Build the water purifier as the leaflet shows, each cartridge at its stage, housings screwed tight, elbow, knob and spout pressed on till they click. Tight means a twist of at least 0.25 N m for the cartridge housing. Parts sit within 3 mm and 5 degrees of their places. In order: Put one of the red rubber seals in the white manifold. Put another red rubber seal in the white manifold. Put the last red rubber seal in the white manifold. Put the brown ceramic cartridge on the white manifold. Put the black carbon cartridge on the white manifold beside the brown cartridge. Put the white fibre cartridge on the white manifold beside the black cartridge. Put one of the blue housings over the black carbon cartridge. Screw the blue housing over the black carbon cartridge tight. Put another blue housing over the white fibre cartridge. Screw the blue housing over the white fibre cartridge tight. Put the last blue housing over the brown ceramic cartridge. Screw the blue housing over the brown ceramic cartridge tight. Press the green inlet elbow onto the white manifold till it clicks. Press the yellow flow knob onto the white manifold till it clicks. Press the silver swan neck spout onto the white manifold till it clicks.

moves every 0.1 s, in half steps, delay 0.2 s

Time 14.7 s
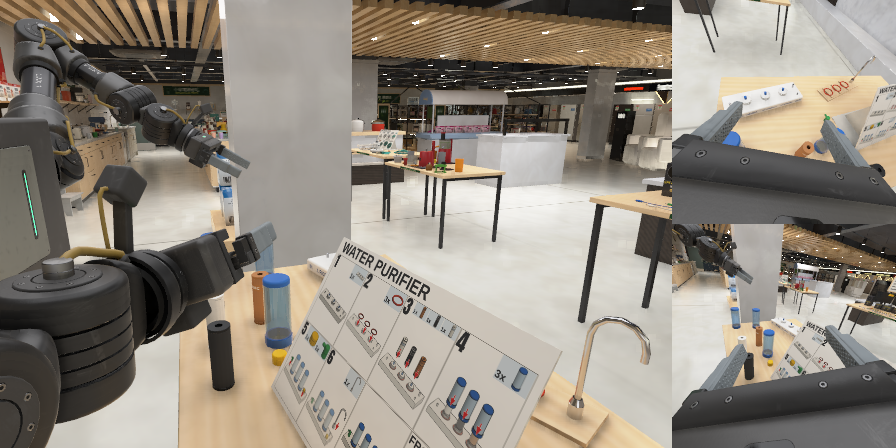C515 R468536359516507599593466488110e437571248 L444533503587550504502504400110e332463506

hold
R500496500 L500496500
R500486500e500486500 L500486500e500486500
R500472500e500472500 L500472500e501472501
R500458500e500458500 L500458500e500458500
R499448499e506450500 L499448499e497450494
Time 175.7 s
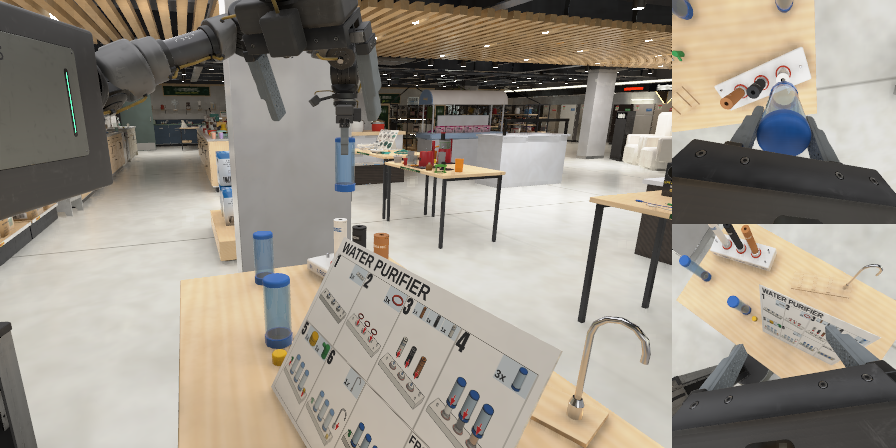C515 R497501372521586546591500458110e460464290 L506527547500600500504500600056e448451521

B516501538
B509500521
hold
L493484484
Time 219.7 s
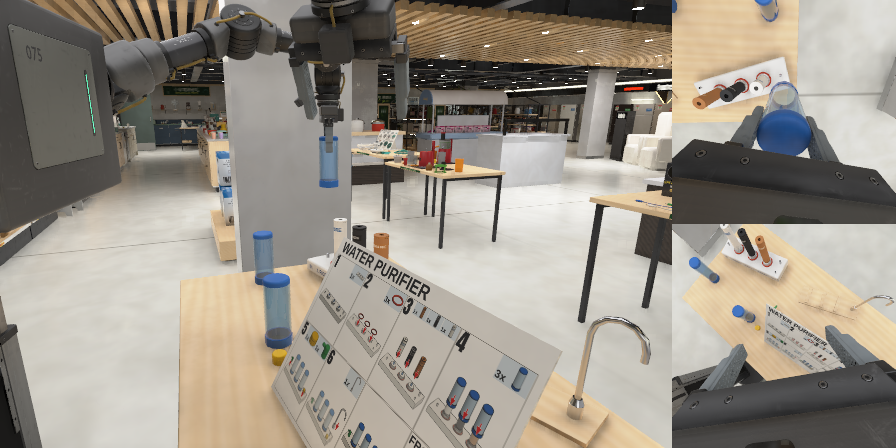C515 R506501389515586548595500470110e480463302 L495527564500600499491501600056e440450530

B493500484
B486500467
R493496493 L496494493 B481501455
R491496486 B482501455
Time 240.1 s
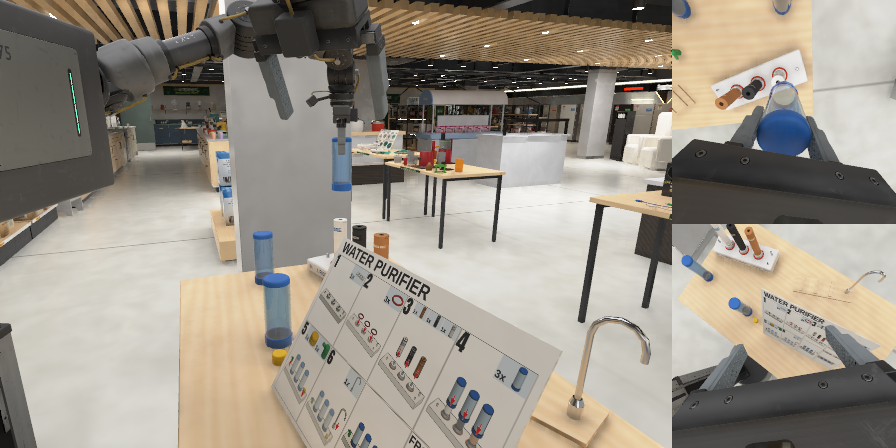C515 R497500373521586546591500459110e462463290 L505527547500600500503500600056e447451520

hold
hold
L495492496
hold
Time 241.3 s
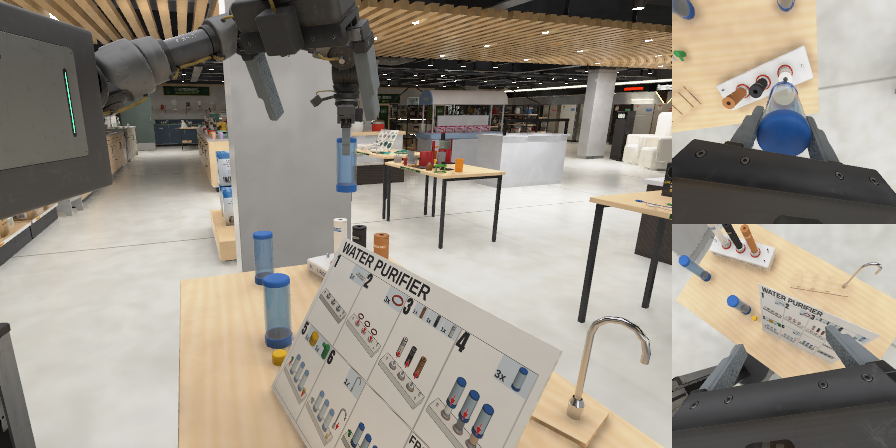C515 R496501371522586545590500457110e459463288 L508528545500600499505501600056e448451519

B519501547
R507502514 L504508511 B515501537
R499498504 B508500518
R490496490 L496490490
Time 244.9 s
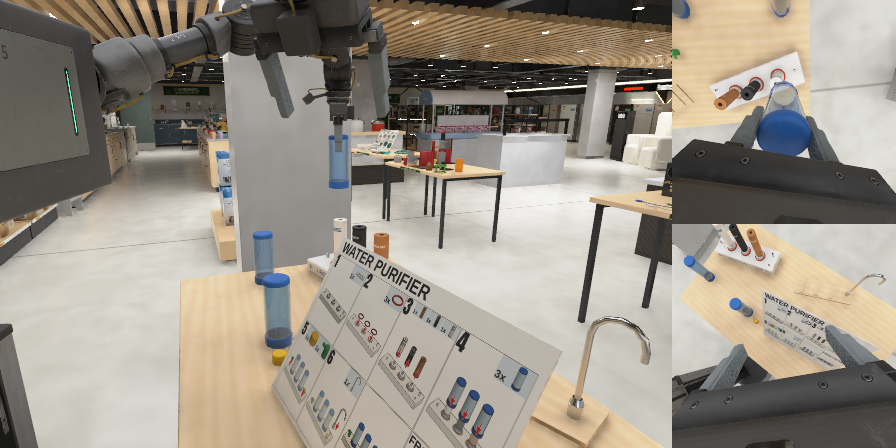C515 R501500379519586547593500464110e471463295 L501526553500600500498500600056e444450525

R490496487 L494488489
hold
hold
R503502500
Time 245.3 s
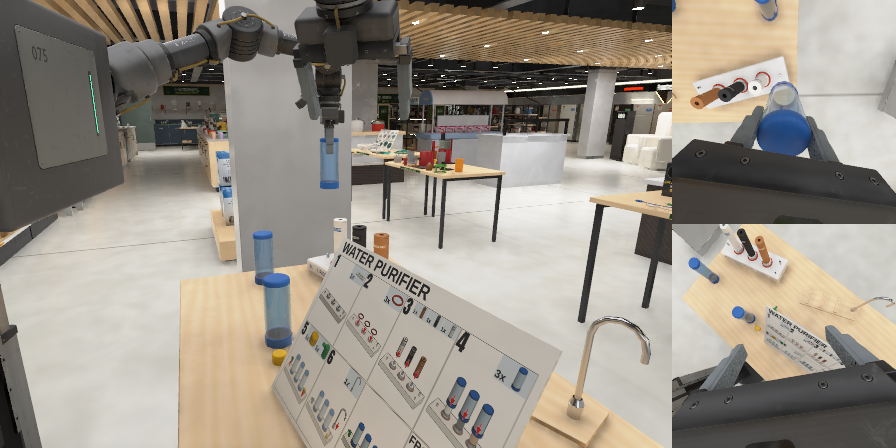C515 R507501391515587547595500470110e481463303 L495528564500600499491501600056e439451530

hold
hold
hold
hold
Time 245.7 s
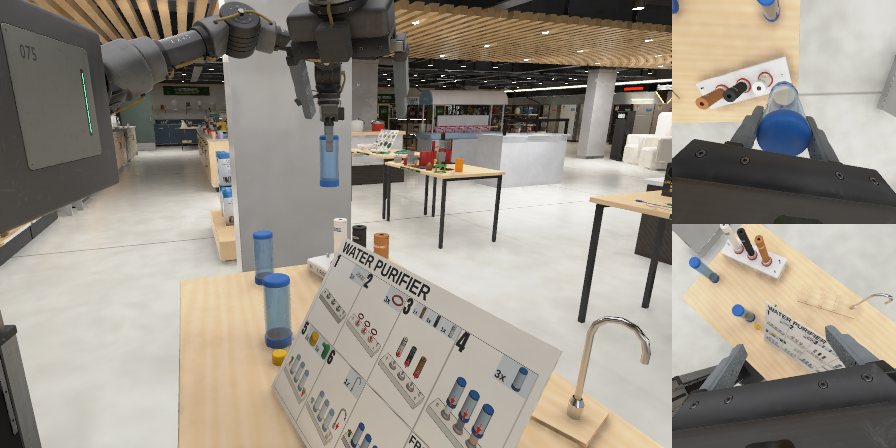C515 R506501388515586548595500469110e480463302 L496527562500600500492500600056e440450529

hold
hold
B497500493
B490500477
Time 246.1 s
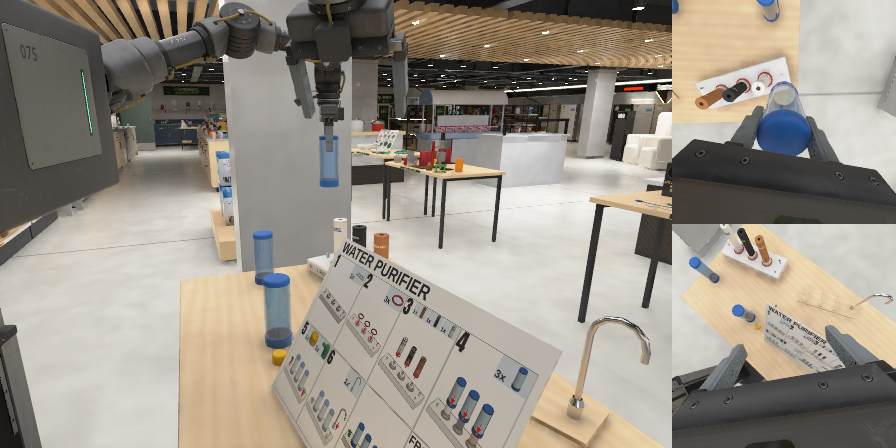C515 R506500388516586548595500469110e480463302 L495527562500600500492500600056e440450529

L499498499 B484501461
R491496489 B481501453
L495488488 B484501459
B491500476
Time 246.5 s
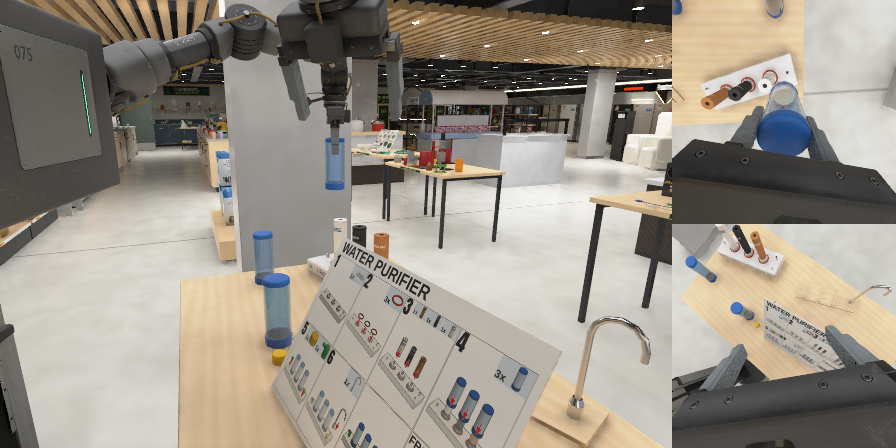C515 R503501382518587547593500464110e471463296 L501529556500600499497501600056e444451525

R505502507
R511504516 L506512515
hold
hold
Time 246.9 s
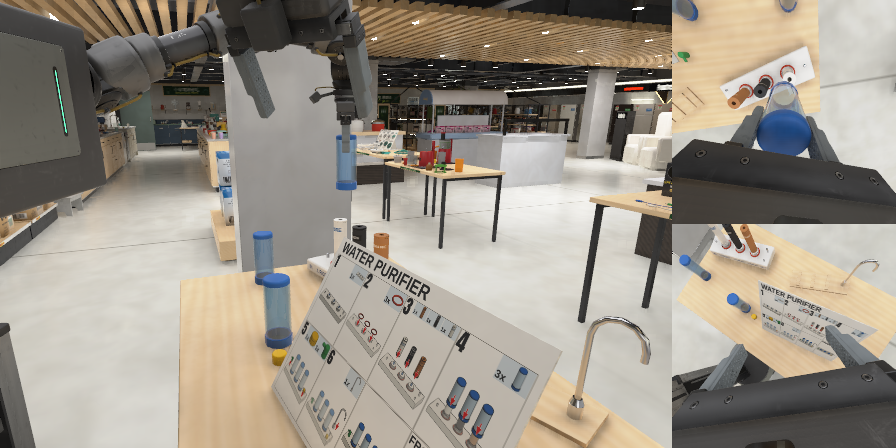C515 R494500367522586546590500457110e458463287 L508526542500600501506499600056e449451518

hold
hold
hold
hold
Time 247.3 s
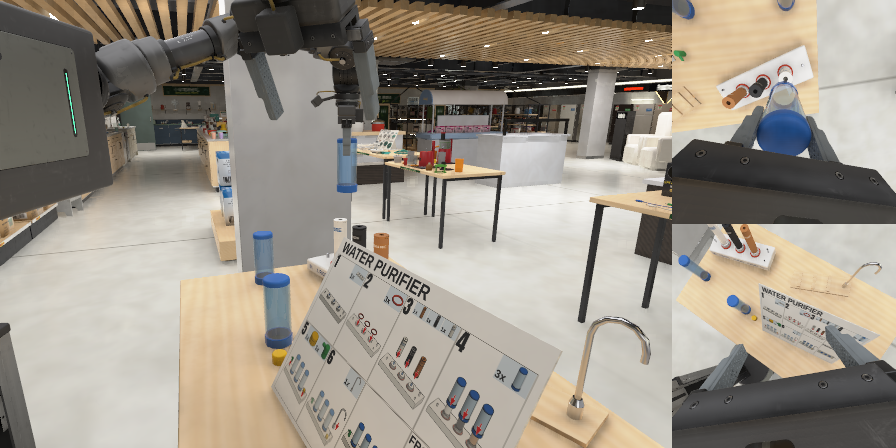C515 R496501371522586545590500457110e459463288 L508528545500600499505501600056e449451519

hold
hold
B501500503
B507500516
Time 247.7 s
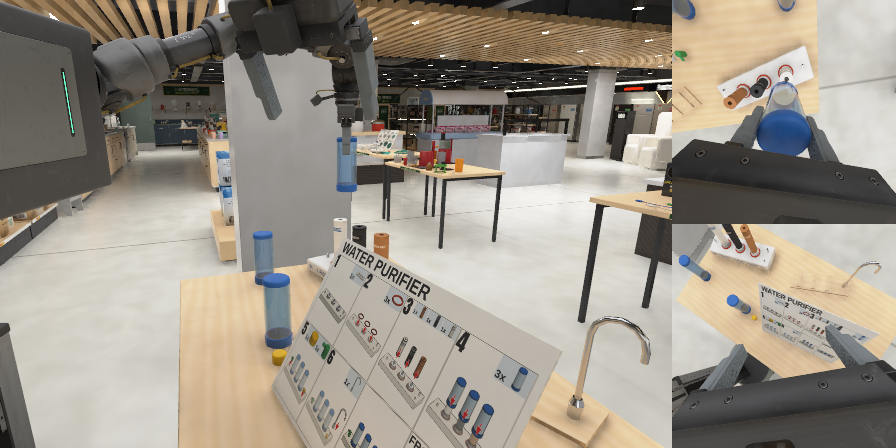C515 R496501370522586545590500457110e458463288 L508528544500600500505500600056e449451519

B514500533
R506502505 L503504505 B519501546
B518501545
B512500532
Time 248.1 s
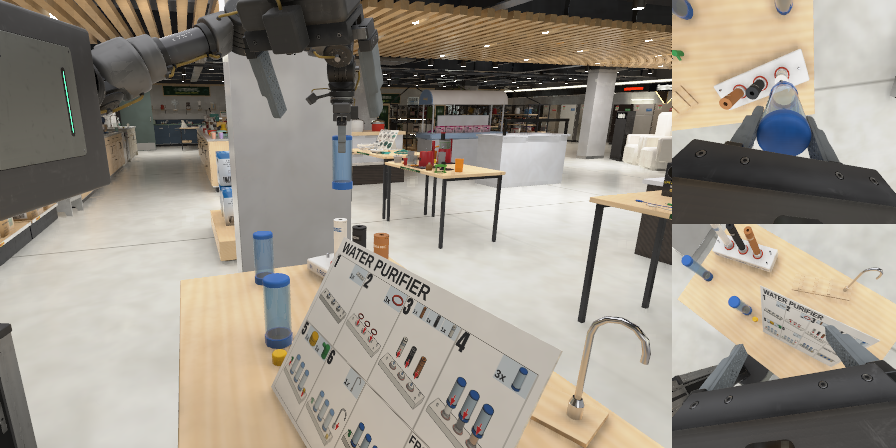C515 R498500374520586547592500461110e466463292 L503526549500600500501500600056e447450522

hold
L490486487
hold
hold
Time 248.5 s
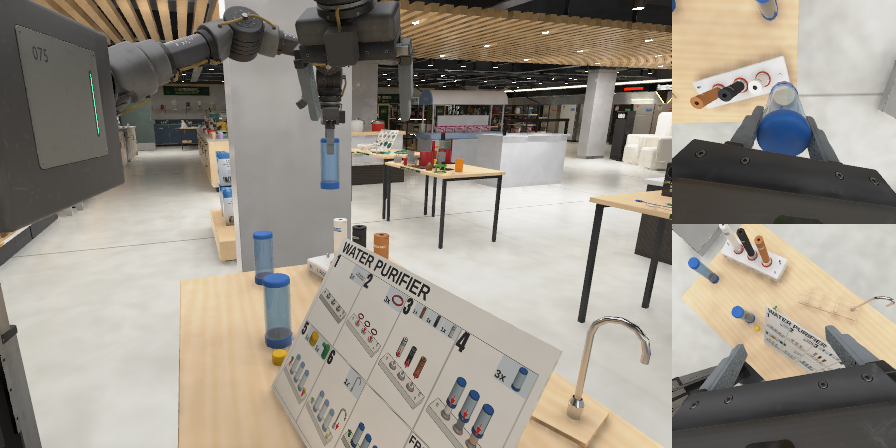C515 R508501391515587547595500470110e481463303 L495529565500600499491501600056e439451530

L506504503
hold
R500500506
hold
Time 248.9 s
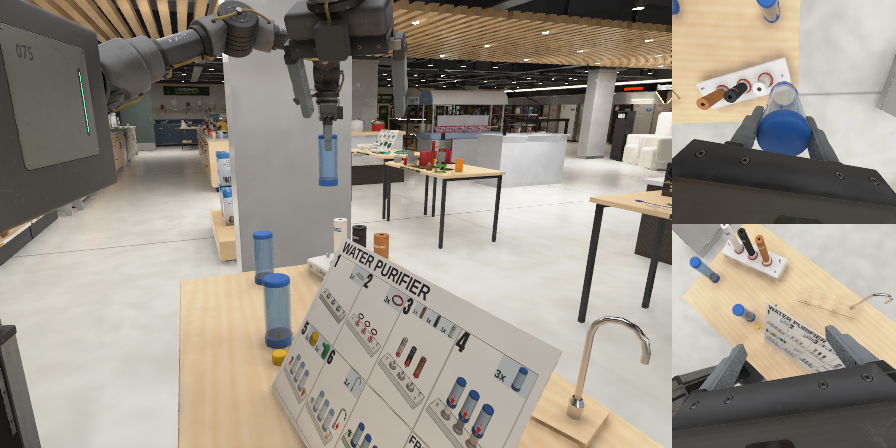C515 R506501387516586548595500469110e480463302 L495527562500600500492500600056e440450529

hold
hold
hold
B496500490
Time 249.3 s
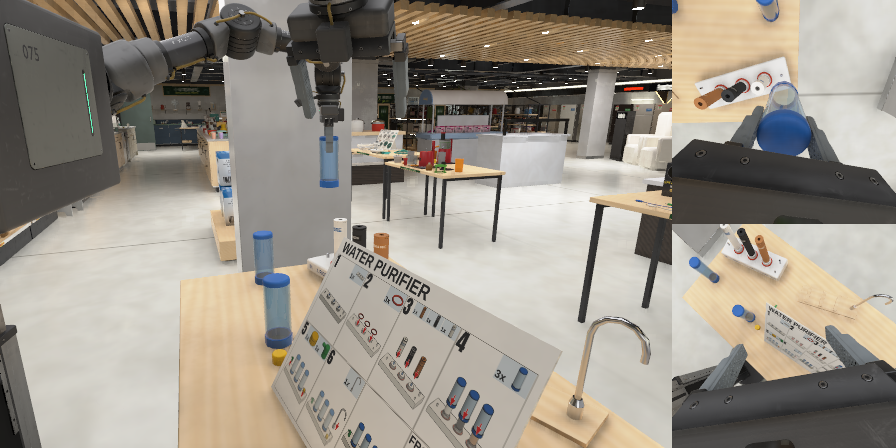C515 R506500388516586548595500469110e480463302 L495527563500600500492500600056e440451529

B489500474
R496498496 L499496496 B482501458
B481501452
B484501461
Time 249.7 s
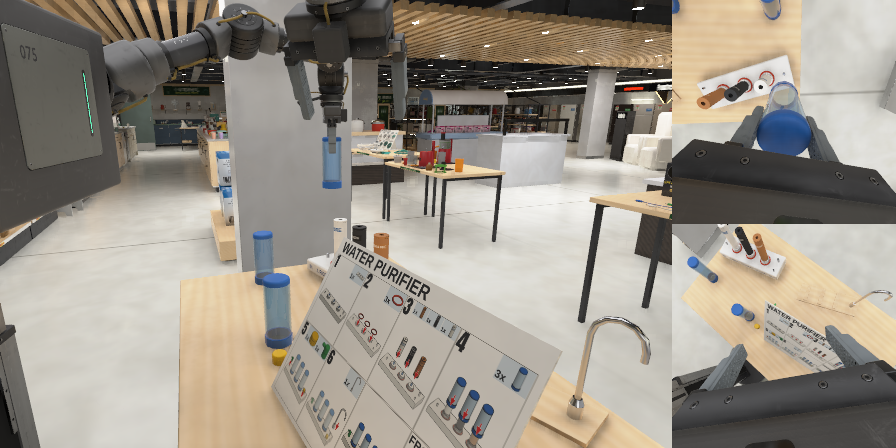C515 R505501385516587547594500467110e475463298 L499528560500600499494501600056e442451527

B492500481
L504506508
R511504519
L503510512
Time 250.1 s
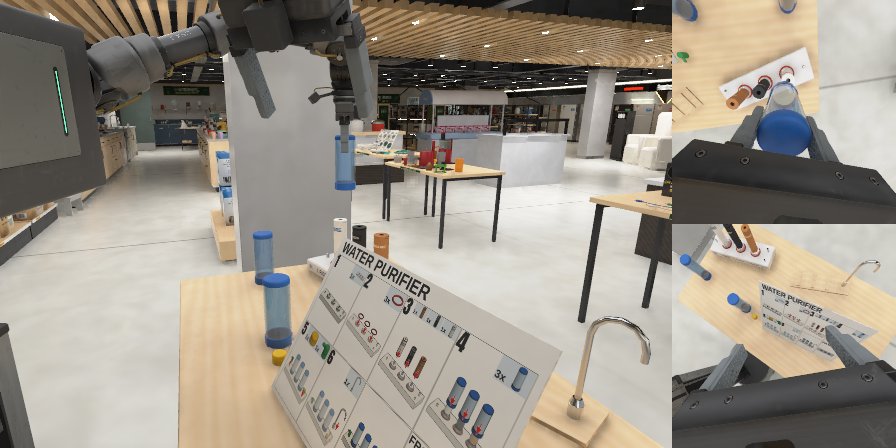C515 R494500367522586546590500457110e457463287 L507526541500600501505499600056e449451518

L497498500
hold
hold
hold
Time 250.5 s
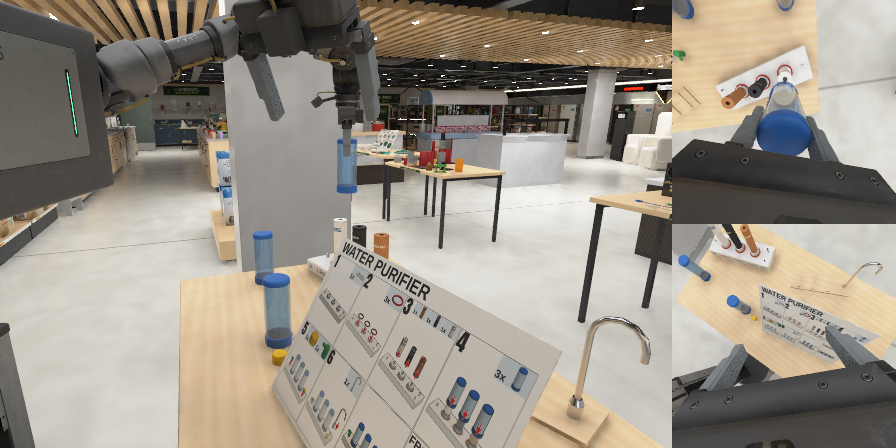C515 R496501371521587545590500457110e458463288 L508528545500600499505501600056e448451519

hold
hold
hold
B502500505
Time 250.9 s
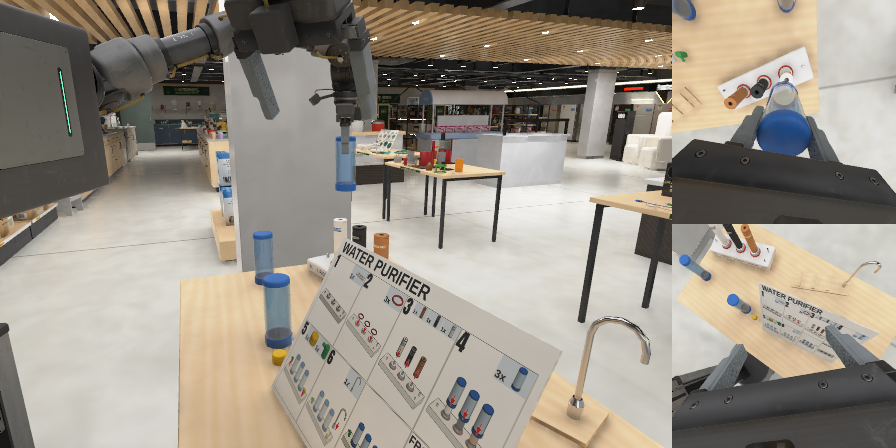C515 R495501370522586546590500457110e458463287 L507527544500600500505500600056e448451519

B508500519
L500498500 B515500536
R507502508 L504504508 B519501546
B518501543
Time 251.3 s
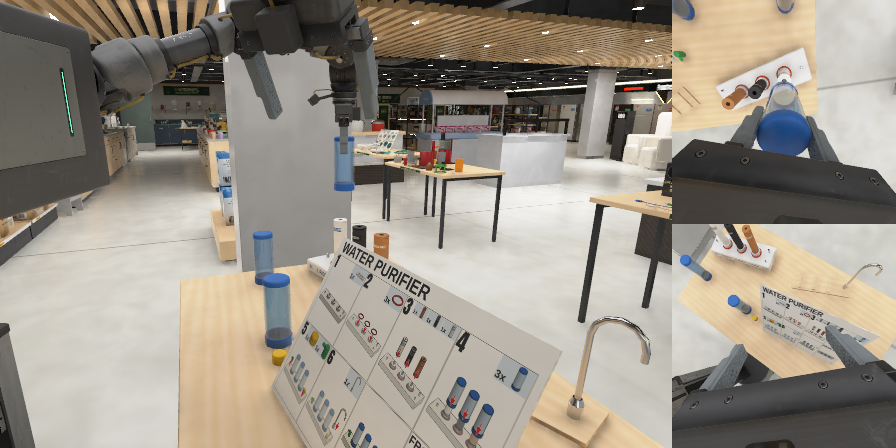C515 R496500372521586546591500459110e462463289 L505527546500600500503500600056e447451520

B511500527
L496496496
R487494484 L492486486
hold
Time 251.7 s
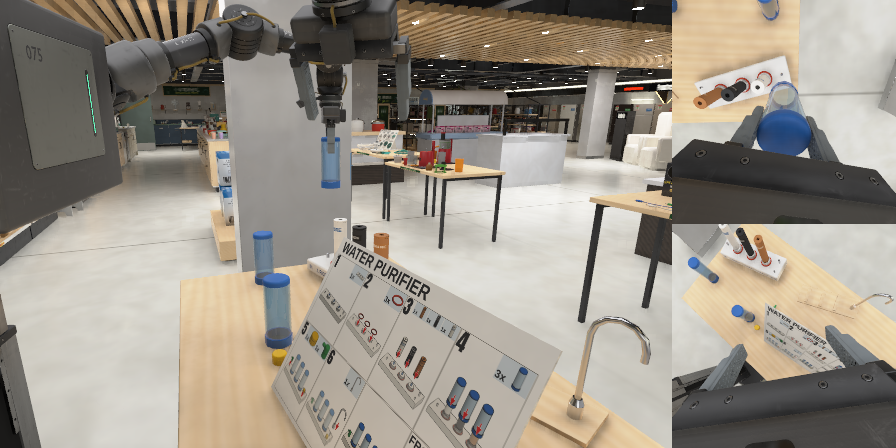C515 R508501390515587547595500470110e480463302 L496529564500600499492501600056e440451530

L500494492
hold
hold
hold
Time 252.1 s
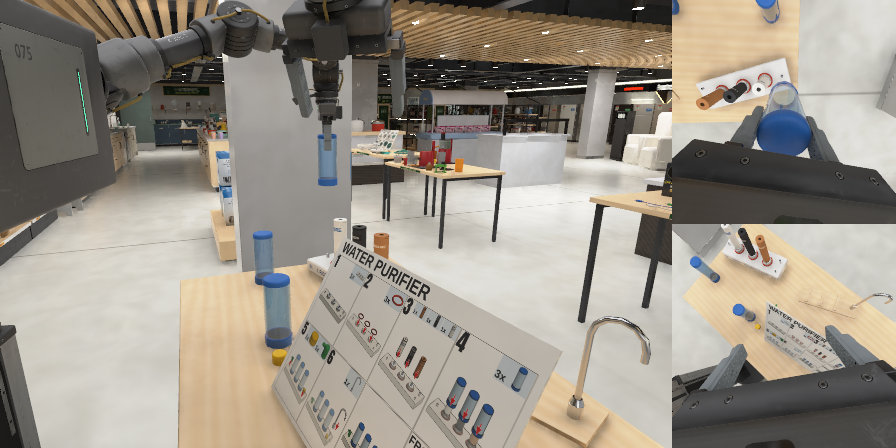C515 R505500387516586548595500469110e480463302 L494526561500600500492500600056e440450529

R496498496
hold
hold
B499500498
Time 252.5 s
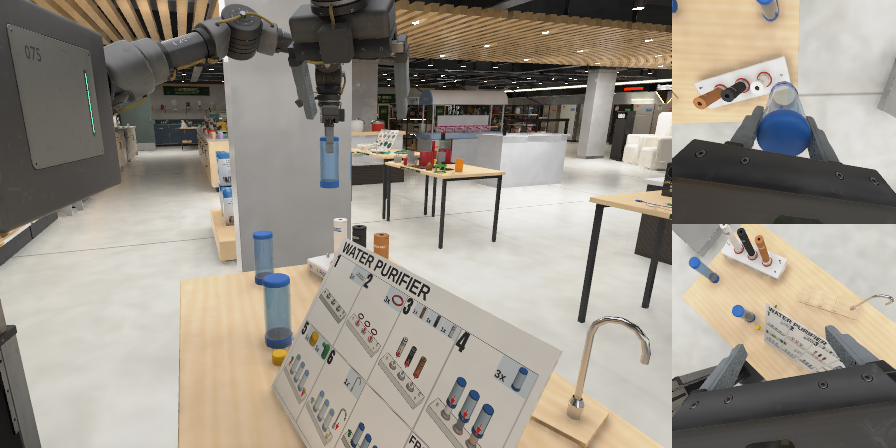C515 R506501389515586548595500470110e480463302 L495528563500600499492501600056e440451529

B495500487
B488500470
L497496494 B482501457
R493496487 B481501454
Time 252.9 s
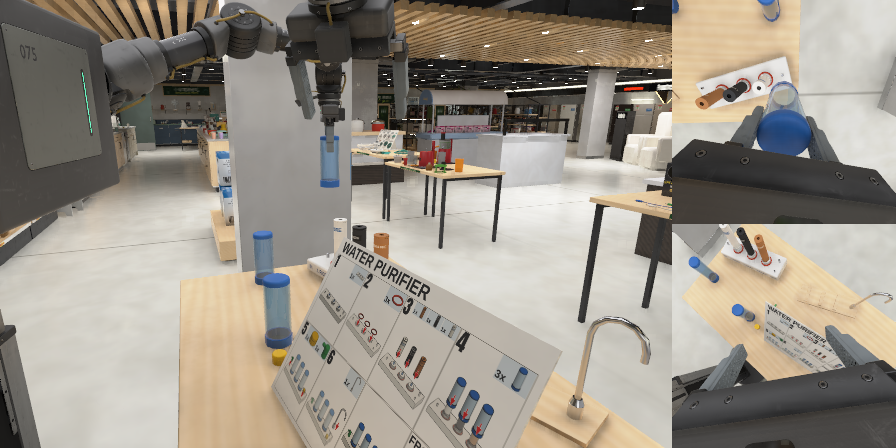C515 R506501387516586548595500468110e478464300 L497528561500600499493500600056e441451528

B486501465
R500500497
L504506511
R509504517
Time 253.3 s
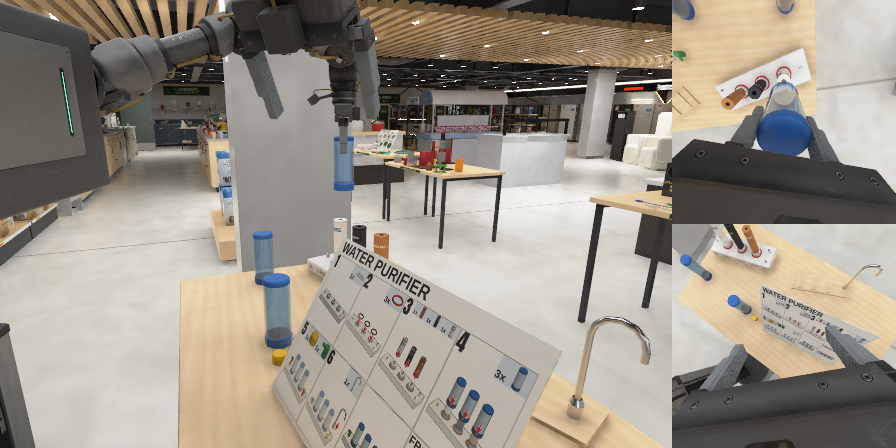C515 R495500369522586546591500457110e459463288 L506526543500600500505500600056e448451518

hold
hold
hold
hold
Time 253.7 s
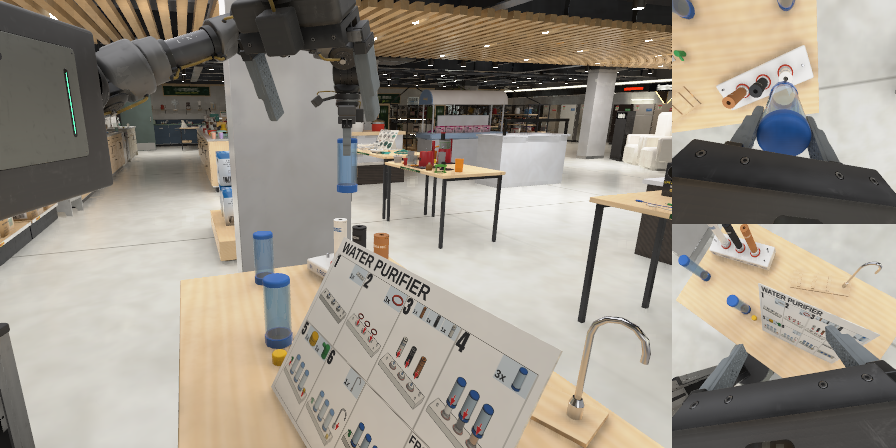C515 R496501371521587545590500457110e458464287 L508528545500600499505501600056e448451518

R501500498 L501500498
hold
hold
hold
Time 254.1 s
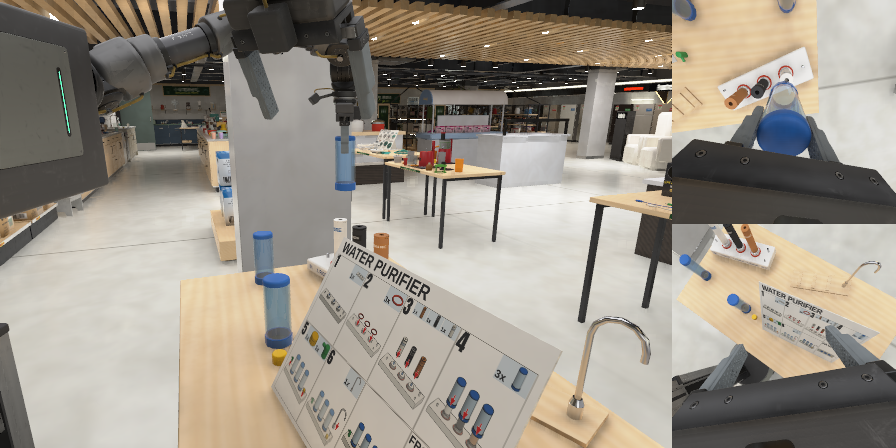C515 R495501369522586546590500457110e458463287 L507527544500600500505500600056e448450519

B503500507
B510500522
L499500502 B516501539
R508502509 B519501545
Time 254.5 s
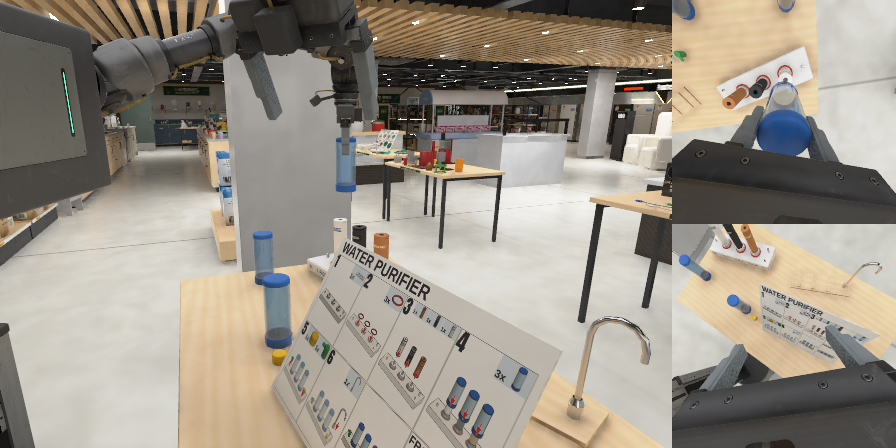C515 R496501371521586546591500458110e460464288 L507527545500600500504500600056e448451519

L504508511 B516501537
B509500519
L496492493
R487494482 L493484482
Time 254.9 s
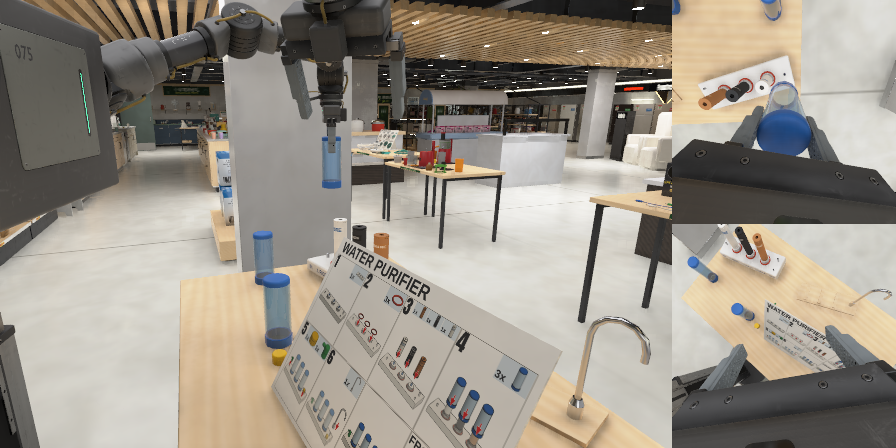C515 R506501388516587548595500469110e479463301 L496528562500600499493501600056e440451529

L494486486
hold
R506504509
hold
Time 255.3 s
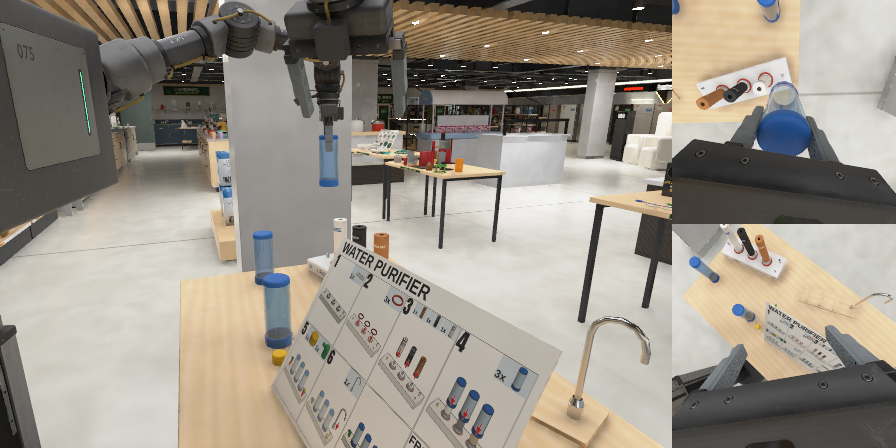C515 R505500387516586548595500469110e480463301 L495526561500600500492500600056e440450529

hold
hold
hold
hold
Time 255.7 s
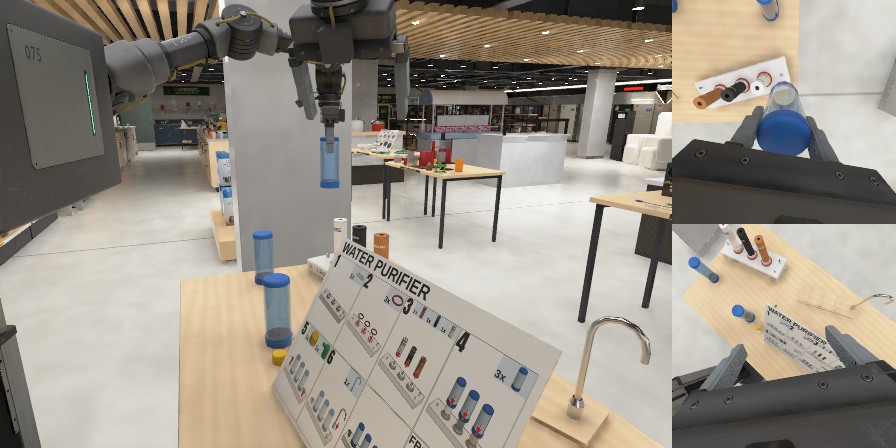C515 R506501389515587548595500469110e480464301 L495528563500600499492501600056e440451529

B499500497
B493500484
B486500467
R494498492 L497494492 B481501455
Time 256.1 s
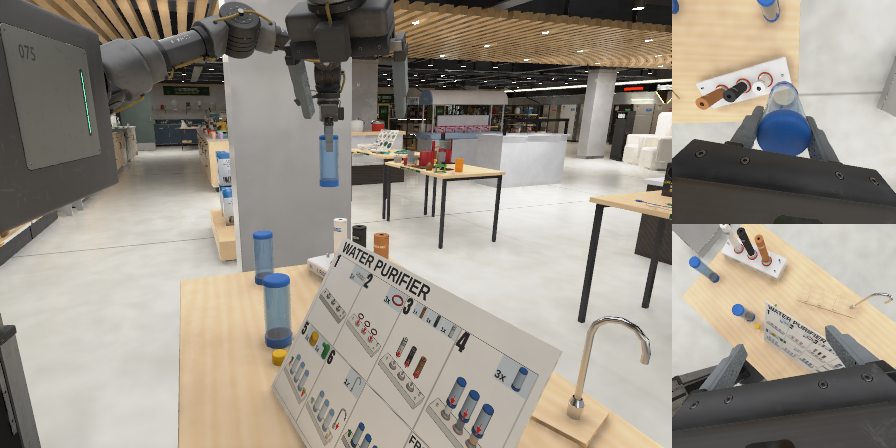C515 R506501387516586548595500469110e479464301 L495527562500600500492500600056e440450529

R489496485 B482501457
B487500471
L500500503
R508502516 L503510515
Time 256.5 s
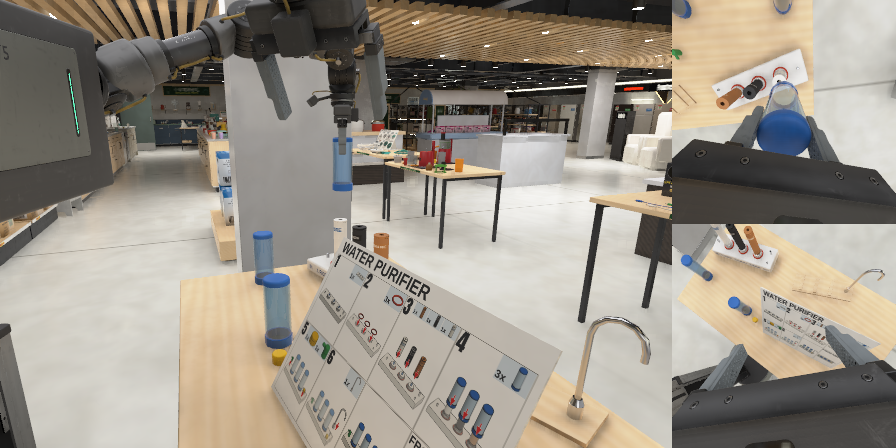C515 R497501371521586546591500459110e461464289 L506527546500600500503500600056e448451520

R511502519
hold
L496492492
hold
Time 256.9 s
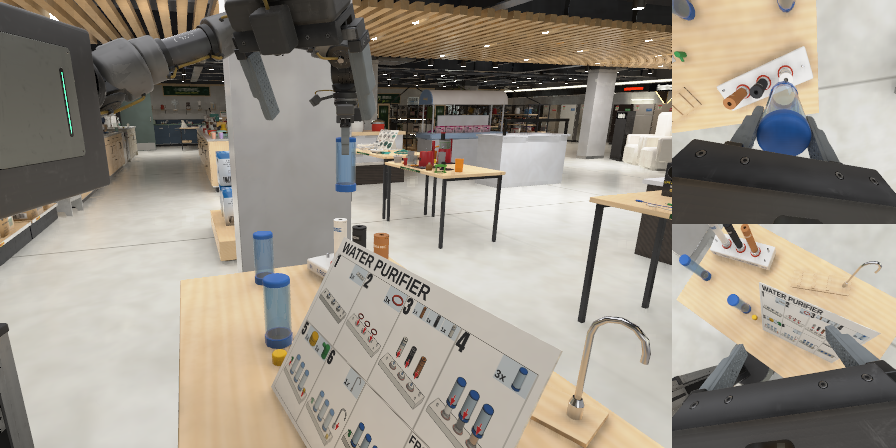C515 R496501371521587545590500457110e458464287 L507528545500600499505501600056e448451519

hold
hold
hold
hold
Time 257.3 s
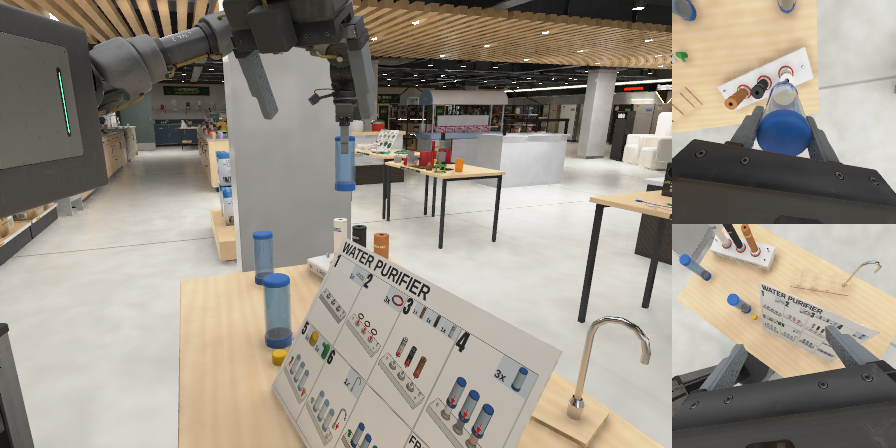C515 R495500369522586546590500457110e458463287 L507527543500600500505500600056e448450519

hold
B504500510
B511500526
L500500503 B517501542
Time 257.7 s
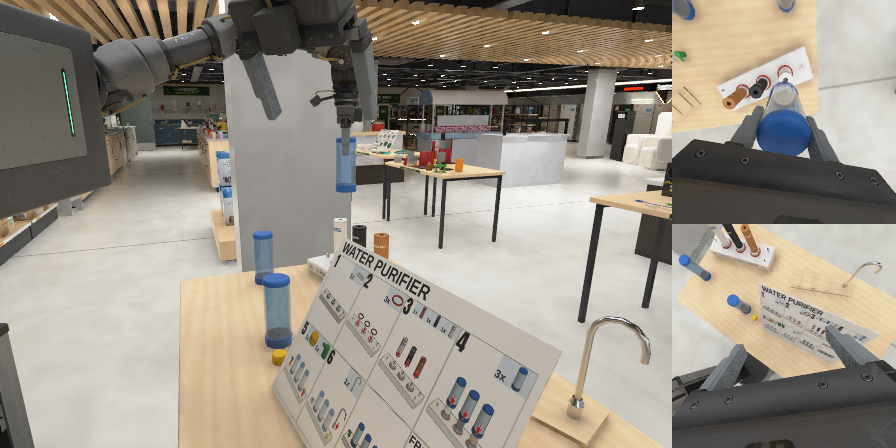C515 R495501370522586545590500457110e458463287 L507528545500600499505501600056e448451519

R508502512 L504508511 B519501546
L504508511 B515501537
B508500518
R490496487 L494490489
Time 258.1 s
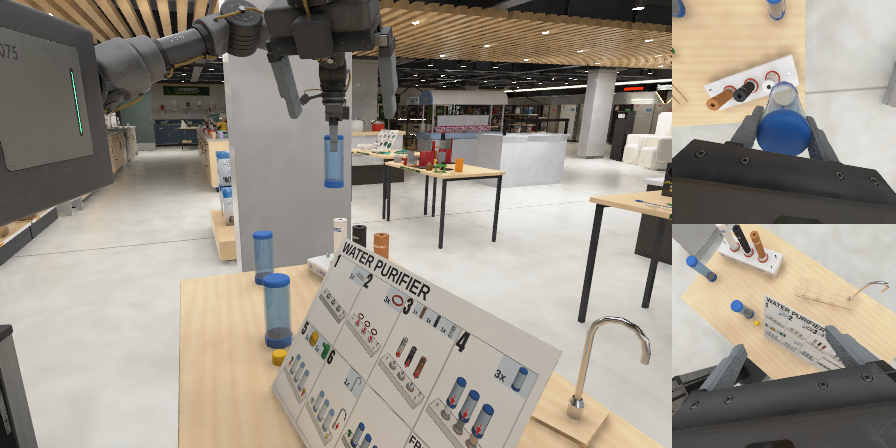C515 R504501383517586548594500467110e475463298 L497527558500600500495500600056e441450527

hold
hold
hold
hold
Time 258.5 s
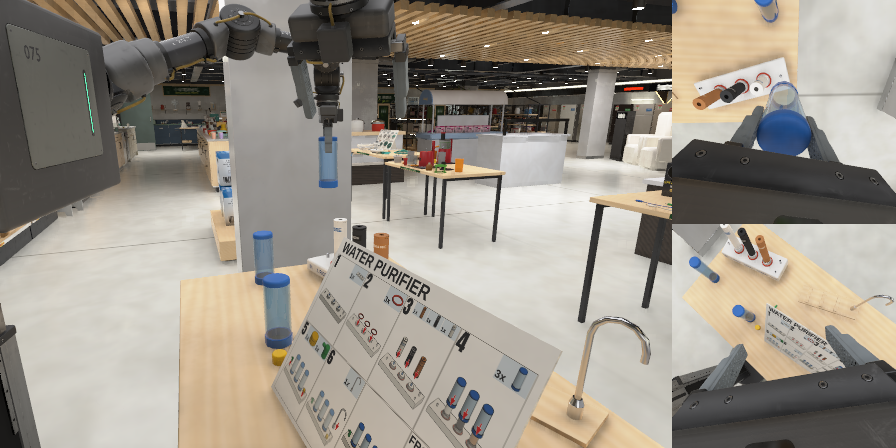C515 R506500388515586548595500470110e480463302 L494527563500600500491500600056e439451530

L503506509
hold
hold
hold
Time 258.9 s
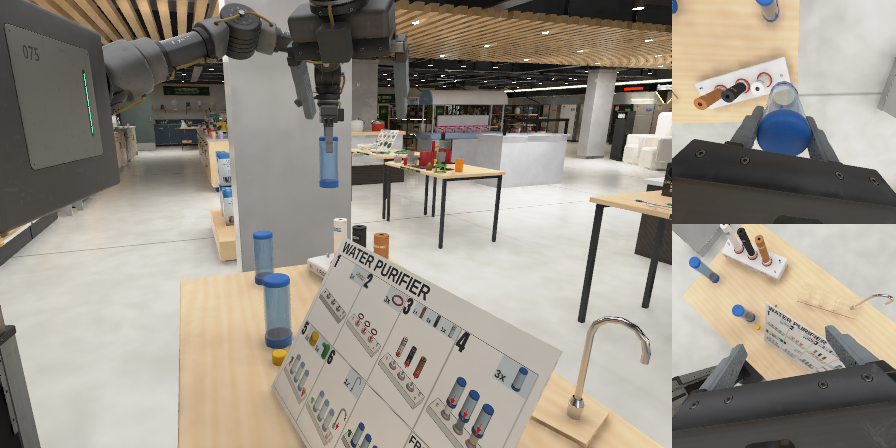C515 R506501389515587548595500470110e480464302 L495528563500600499492501600056e439451529

hold
B498500496
B493500483
B486500466
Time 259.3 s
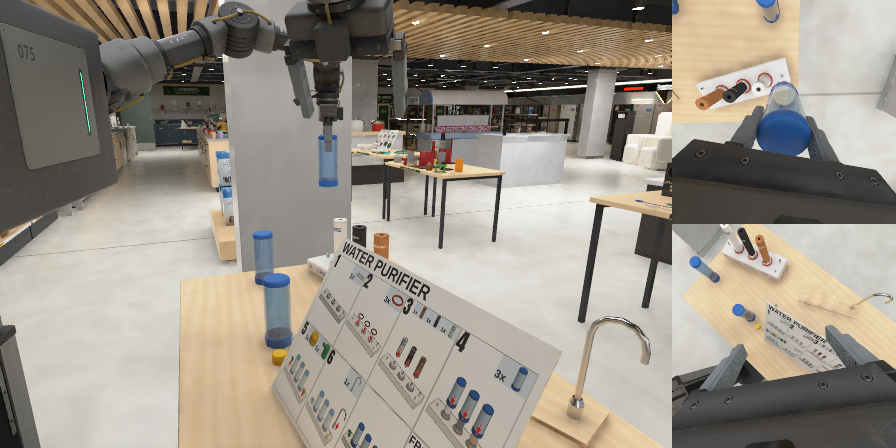C515 R506500387516586548595500469110e480463301 L494527562500600500492500600056e439450529

L497492492 B482501455
R491496486 B482501457
B488500471
L500502503
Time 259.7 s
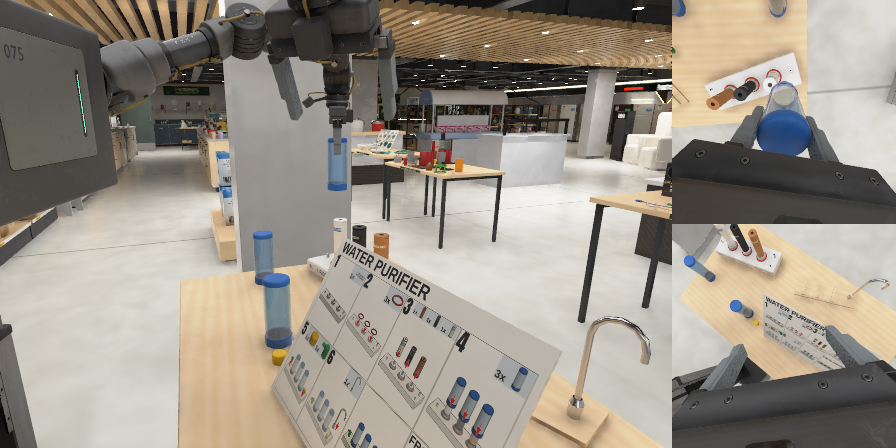C515 R500501378519587546592500462110e467463293 L503528552500600499500501600056e445451523

R509502515 L505510514
hold
hold
R495498494
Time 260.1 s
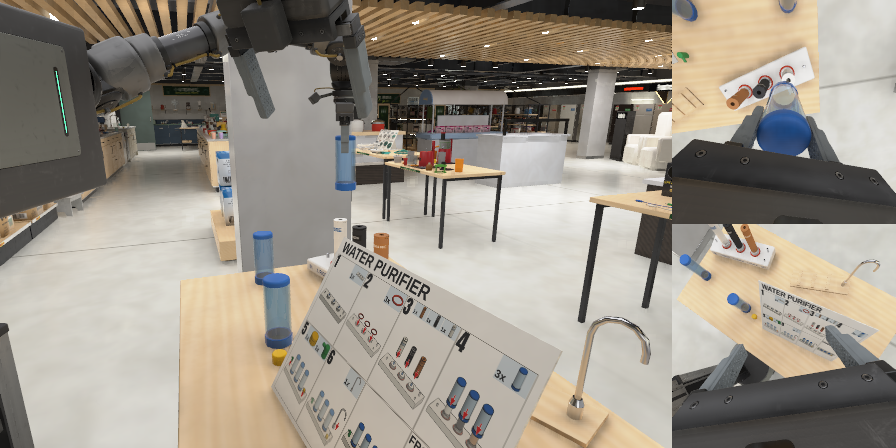C515 R495500368522586546590500457110e458464287 L507527543500600500505500600056e448450518

hold
hold
hold
hold
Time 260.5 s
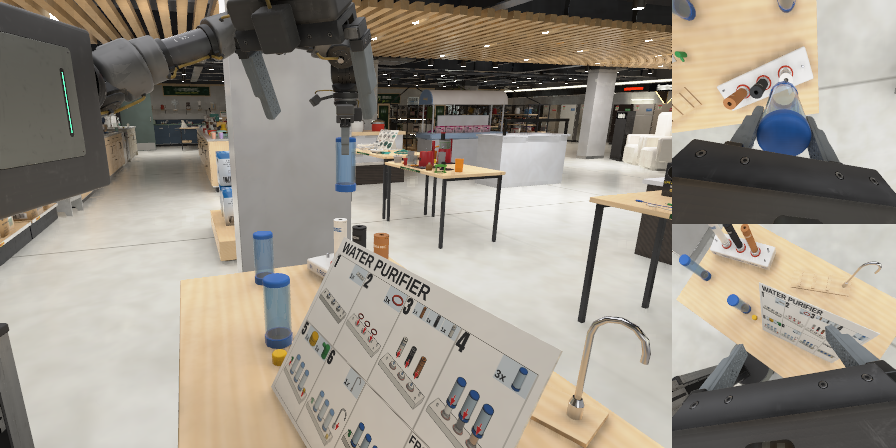C515 R495500370522586546590500457110e458463287 L507527544500600500505500600056e448450519

hold
hold
B504500510
B511500526
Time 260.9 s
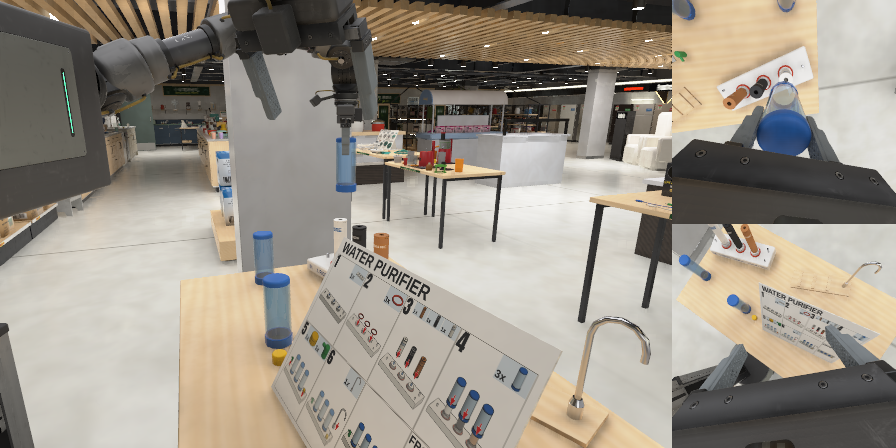C515 R496501370521586545590500457110e458463287 L507528545500600499505501600056e448451519

L500500503 B517501542
L505508509 B519501546
R506502511 L504508511 B515501537
B508500518
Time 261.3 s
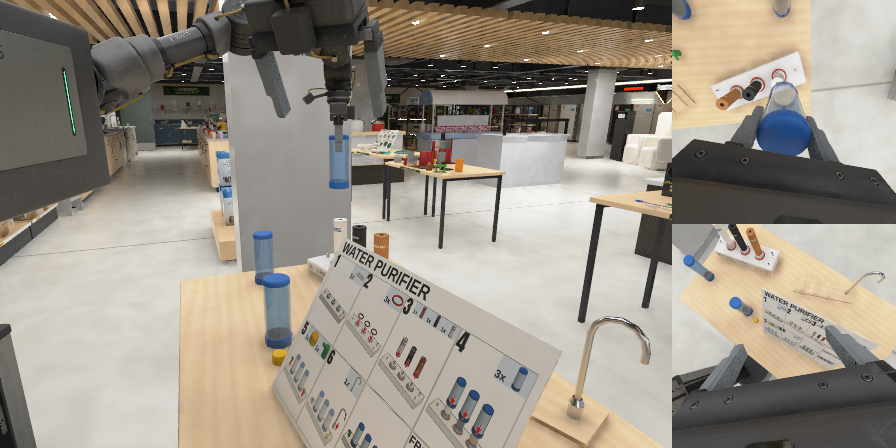C515 R500500377519586547593500463110e469463294 L501526552500600500499500600056e444450524

L496490490
hold
L496488487
hold
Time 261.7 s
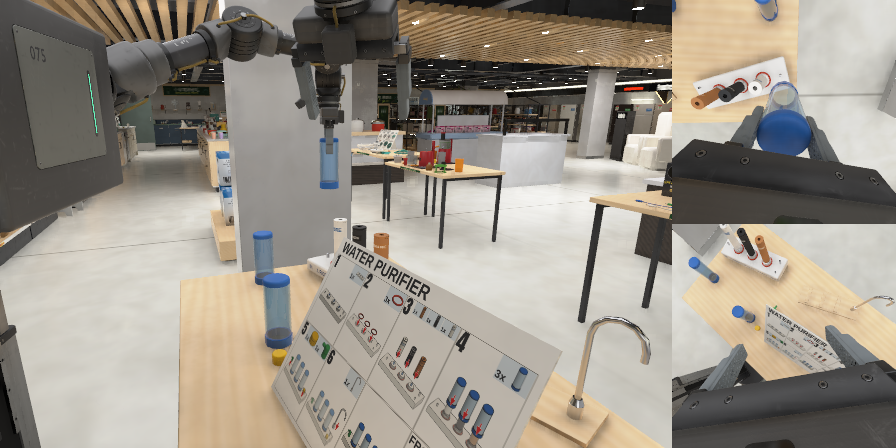C515 R507501390515587547595500470110e480463302 L495529564500600499491501600056e439451530

R506504509
R503502508
hold
hold
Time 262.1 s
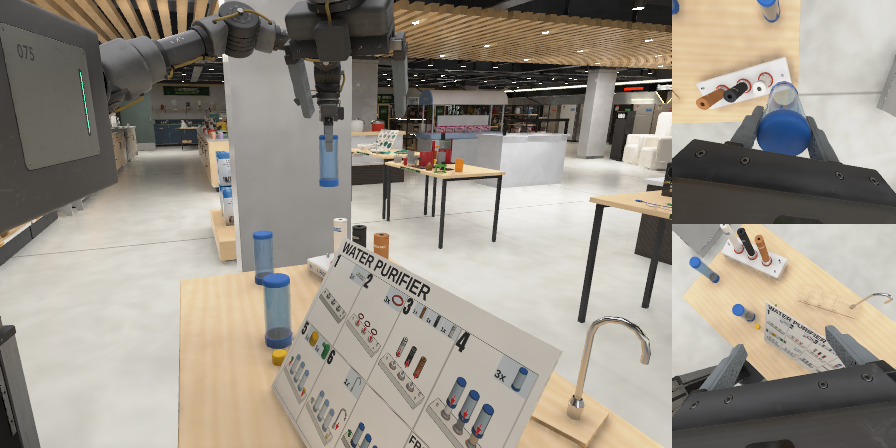C515 R506501388516586548595500469110e480463301 L495527562500600500492500600056e440450529

hold
hold
B498500495
B492500481
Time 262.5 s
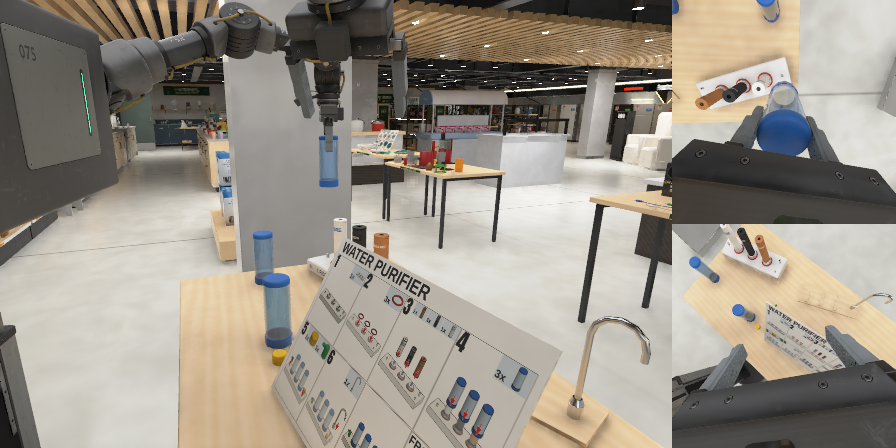C515 R506500387516586548595500469110e480463301 L495527562500600500492500600056e440450529

B485500464
R493496490 L497492492 B481501454
R491496486 B483501457
B489500474
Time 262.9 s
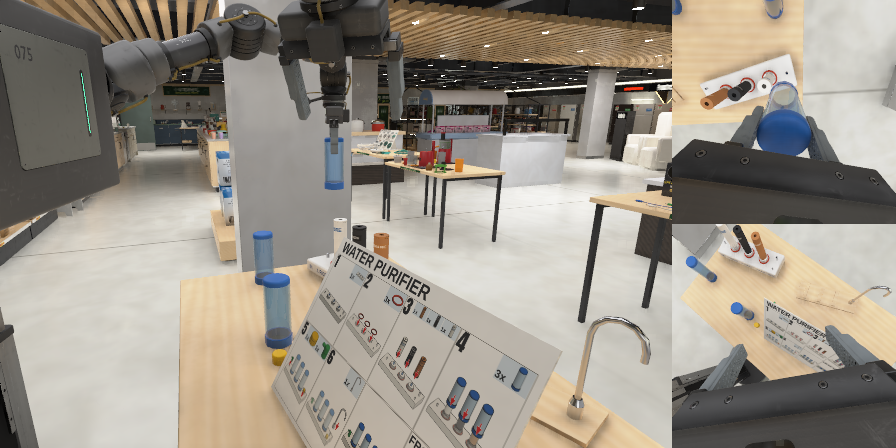C515 R503501382517587547594500465110e472463296 L500529557500600499497501600056e443451525

L502502504
R511504516 L505512516
L503512515
R501500506
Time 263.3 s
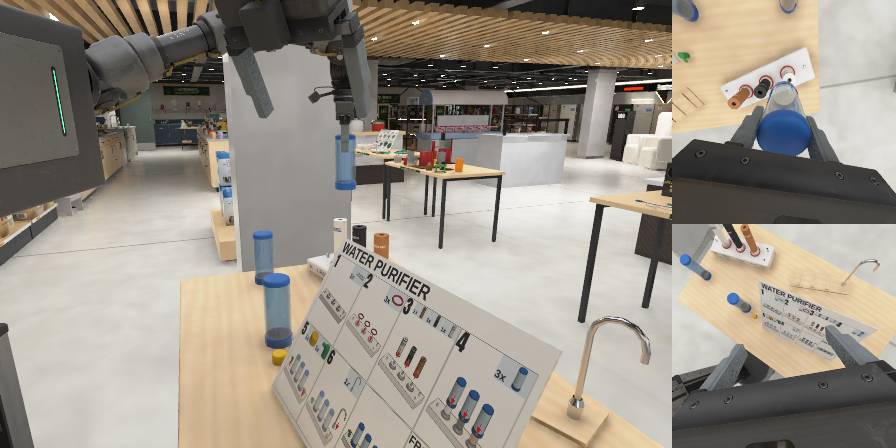C515 R494500367522586546590500457110e457464287 L507526541500600501505499600056e449450518

hold
hold
hold
hold
